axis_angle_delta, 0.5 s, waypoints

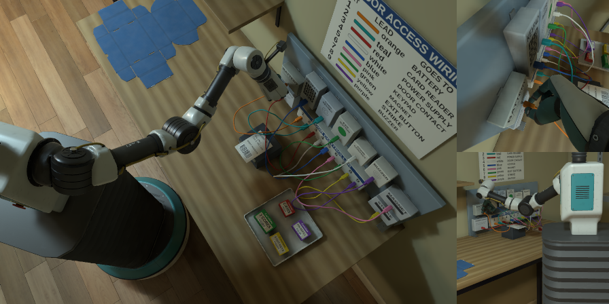R 556 -610 162, 56 -13 -82, -62 -73 -31, 2, tips 16 34 124, 16 59 126, 6 44 69, -10 41 61, -21 40 56. Base. Camera -108 -664 1216, 33 15 -93, 29 -95 -5

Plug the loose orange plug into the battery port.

position: 0.3 -0.1 0.1; rotation: 0.64 -0.53 -0.56 0.9; gripper: 0.0; thumb: 0.1 3.6 -1.8; index: 0.6 -3.2 -1.7; middle: 0.0 0.0 -0.3; ring: 0.0 0.0 -0.2; little: 0.0 0.1 -0.1
base: 0.0 0.0 0.0
